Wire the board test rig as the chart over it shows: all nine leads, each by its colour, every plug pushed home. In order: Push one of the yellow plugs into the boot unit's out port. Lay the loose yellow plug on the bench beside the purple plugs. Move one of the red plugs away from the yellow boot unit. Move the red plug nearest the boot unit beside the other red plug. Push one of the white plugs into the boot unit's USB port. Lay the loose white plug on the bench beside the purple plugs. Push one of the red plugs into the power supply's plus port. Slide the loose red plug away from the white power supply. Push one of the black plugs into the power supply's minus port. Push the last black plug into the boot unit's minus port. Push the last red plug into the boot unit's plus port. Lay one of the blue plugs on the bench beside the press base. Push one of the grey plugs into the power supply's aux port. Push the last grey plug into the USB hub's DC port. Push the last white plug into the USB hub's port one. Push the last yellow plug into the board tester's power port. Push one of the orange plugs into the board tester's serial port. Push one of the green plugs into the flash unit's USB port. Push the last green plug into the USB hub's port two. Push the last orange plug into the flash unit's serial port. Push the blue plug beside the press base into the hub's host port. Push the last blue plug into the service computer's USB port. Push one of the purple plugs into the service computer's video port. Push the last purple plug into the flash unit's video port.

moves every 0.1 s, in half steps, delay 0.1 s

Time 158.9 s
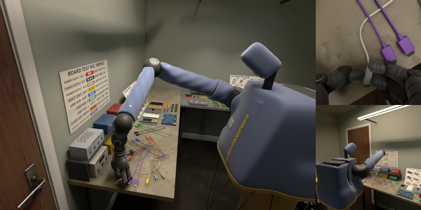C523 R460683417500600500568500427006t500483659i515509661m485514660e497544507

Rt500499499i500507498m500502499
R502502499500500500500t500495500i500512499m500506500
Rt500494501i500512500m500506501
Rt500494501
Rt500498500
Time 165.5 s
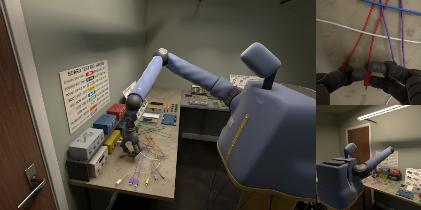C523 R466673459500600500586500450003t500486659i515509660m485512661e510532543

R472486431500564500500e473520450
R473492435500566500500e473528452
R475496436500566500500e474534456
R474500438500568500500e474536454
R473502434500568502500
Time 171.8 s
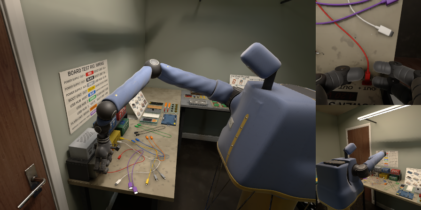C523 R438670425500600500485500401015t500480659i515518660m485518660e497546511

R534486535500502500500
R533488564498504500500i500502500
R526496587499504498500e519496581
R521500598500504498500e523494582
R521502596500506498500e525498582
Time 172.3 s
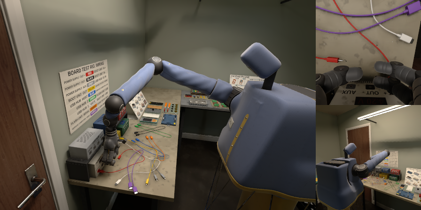C523 R445669442500600500482499402019t500478659i515520660m485520660e500544526

R522506586
R518510575502504500500
R514516559
R510516544
R507508522
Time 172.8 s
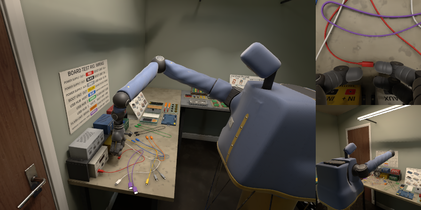C523 R449672463499600500479500402019t500478659i515520660m485520660e507545546

hold
hold
hold
R501516513500502500500
R502532525
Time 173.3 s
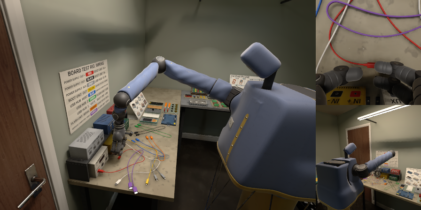C523 R450673465500600500479500402019t500478659i515520660m485520660e507545548

R502536517e497520505
R501528502e493518496
R501520496e493520496
R502516499500500500500e495516497
R502510499e496514499
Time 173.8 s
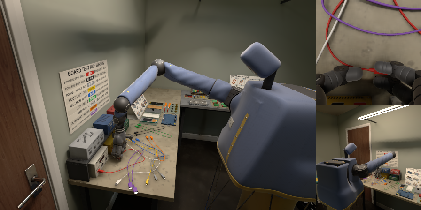C523 R449682469500600500478500402019t500478659i515520660m485520660e507550550

R504504499
R517500496
R531500493
R533498494
R531496493
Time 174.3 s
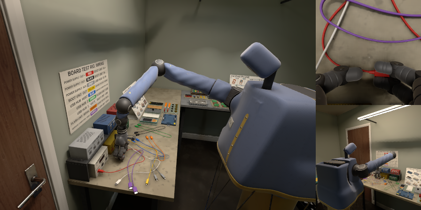C523 R453683468500600500478500402019t500479658i515520660m485520660e507551551

R520488495
R509476498i500501500
R502462499e506478500
R500458498
R501470496
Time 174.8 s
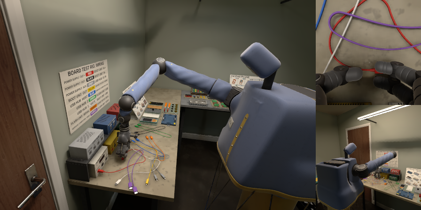C523 R457679468500600500478500402020t500478659i515520660m485520660e509548553

hold
hold
hold
R505474512500498500500
R511454530500494500500t500503499i500498499m500498499
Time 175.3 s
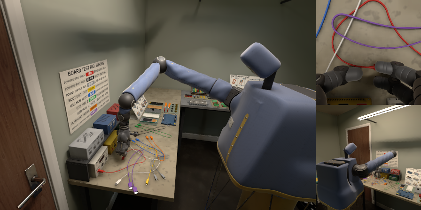C523 R457675468500600500478500402020t500478659i515521660m485520660e509546553

R520462561500484500500t500502500i500497500m500498500e535476550
R525484589502476500500t500503499i500497499m500498499e543486567
R526494603500470500500t500505497i500496498m500495498e553490577
R527498606500466498500t500501500i500499500m500499500
R528496604502462499500t500502499i500498499m500498499
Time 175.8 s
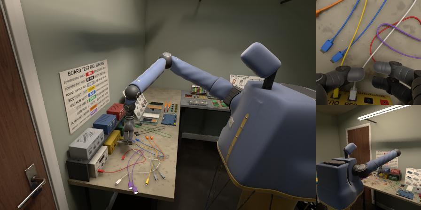C523 R462669490500600500499500400011t500483657i515517659m485516659e521540569

R528496602502462500500t500498502i500501501m500502501
R528498602500464500500i500501501e563496569
R528500600500464500500
R527506591502470500500m500501501
R523514582502478499500t500499500e545530552
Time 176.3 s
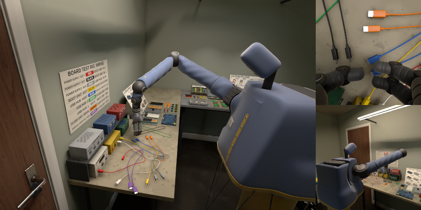C523 R470669519500600499534499406014t500481658i515517660m485518660e538539589

R517518564502484499500e532546545
R513518547502490500500
R509510523502494500500
R503500503
hold
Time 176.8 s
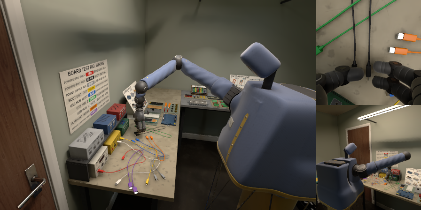C523 R473674532500600499545499411015t500481658i515517660m485518660e548546600

hold
R499512496500498500500
R496524493500496500500
R498528491
R502522492
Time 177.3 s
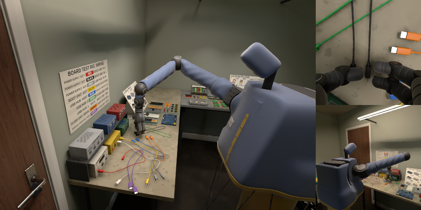C523 R472678531500600500547500412015t500481658i515517660m485518660e546548599

R503516497
R503512497
R507506489
R511500480
R512496476
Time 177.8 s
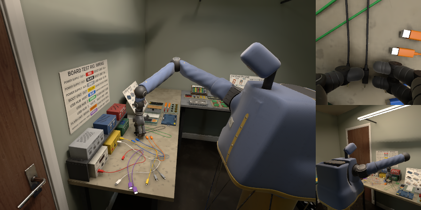C523 R473682530500600500547500411015t500481658i515517660m485518660e544551598

R512498478
R507508487
R503516497e493508496
R502510500
hold
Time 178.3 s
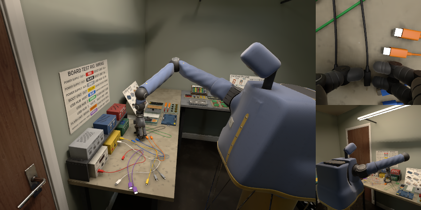C523 R475684526500600500547500412015t500481658i515517660m485518660e542551597

hold
R502498500t500500501
R504494501t500504501i500496501m500496501
Rt500505500m500495500
Rt500505500i500495500m500495500
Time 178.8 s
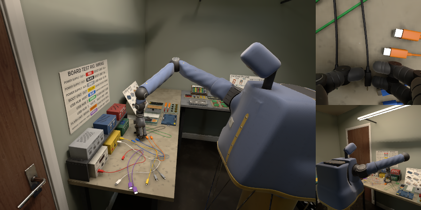C523 R475684527500600500547500412011t500483659i515516660m485516661e543551597

Rt500499500i500494500m500500499
R500496498i500498500
Rt500506496i500495497m500494497
Rt500513492i500491494m500489495
Rt500517490i500488492m500485493
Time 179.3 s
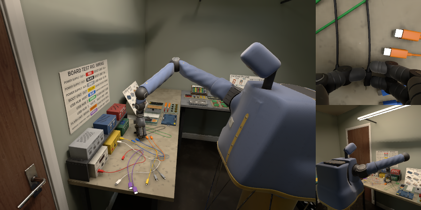C523 R475684527500600500547500412005t500485658i515511660m485514659e543551597

Ri500488493
Ri500488493m500486493
R502494499t500515490
R502488499t500516490i500488493m500486493
R500480498
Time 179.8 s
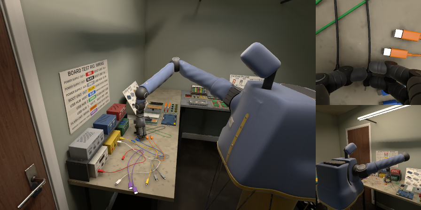C523 R475684527500600500547500412003t500486658i515510659m485512659e543551597

R501472496
R503468497
R502468499
R502470499
R500480498
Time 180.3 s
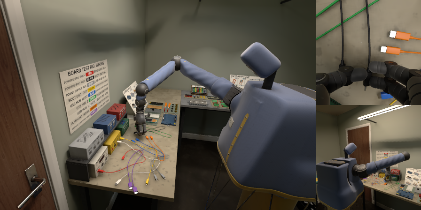C523 R475676527500600500547500412002t500486658i515510659m485512660e545548598

hold
hold
hold
hold
R513472514e520488511
R526446529e543478525
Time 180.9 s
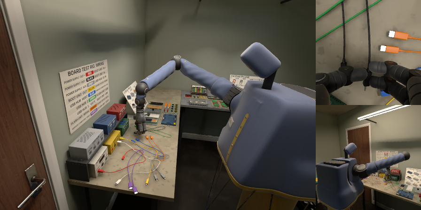C523 R475675527500600500547500412002t500486658i515510659m485512660e545547598

R533426539e559478535
R538420547e566480539
R537416549e565478535
R535414548e564478531
R534412544e562480526
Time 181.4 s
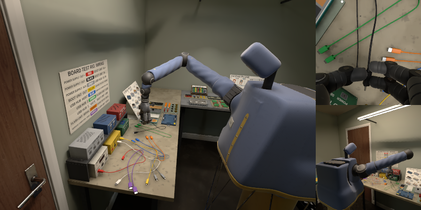C523 R483656538499600500547500412002t500486658i515510659m485512660e562540607

R531408539502502499500e554482522
R527404534e546476514
R522402528e542468506
R517402521e536450495
R513402514e533430482
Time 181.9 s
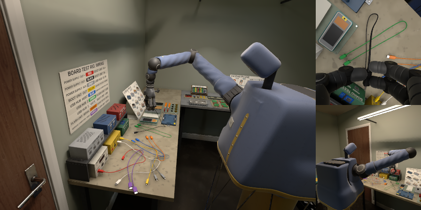C523 R490633549499600500546500411002t500486658i515510659m485512660e578533613

R507398506e530418472
R504394501500502498500e527416466
R502392499e527416459
R502394499e526418455
R503394497e527418451
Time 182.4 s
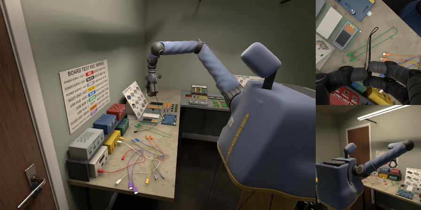C523 R492603552499600500545500411002t500486658i515510659m485512660e588511605

R503392497e525418449
R503392497e525420442
R503396497e523424440
R500432498e515450458
R500474498
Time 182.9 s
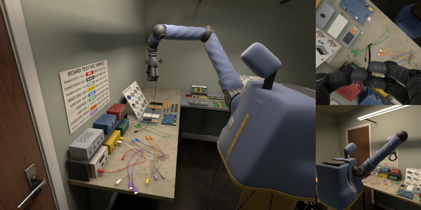C523 R493574552500600500545500411002t500486658i515510659m485512660e596488590

hold
hold
hold
hold
hold
